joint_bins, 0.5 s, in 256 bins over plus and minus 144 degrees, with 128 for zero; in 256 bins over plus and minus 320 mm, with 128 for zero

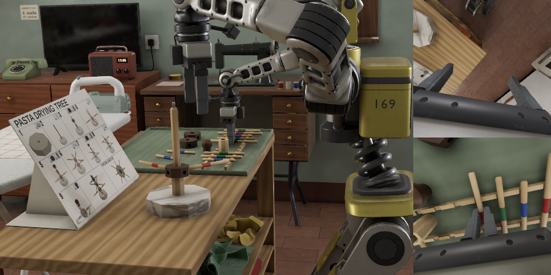R joints 84 76 -103 69 -84 72 -7, 409 -564 824, 0 0 -100, -1 -100 0, 9. L joints 5 117 22 115 -53 101 -122, 300 345 1135, 0 0 -100, -42 91 0, 110. Torso joints 380. Base. Camera -19 1634 1391, 22 -95 -24, -98 -22 -4

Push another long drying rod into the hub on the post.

132 130 130 132 126 133 128 0 128 128 128 128 128 128 128 255 128 128 128 128
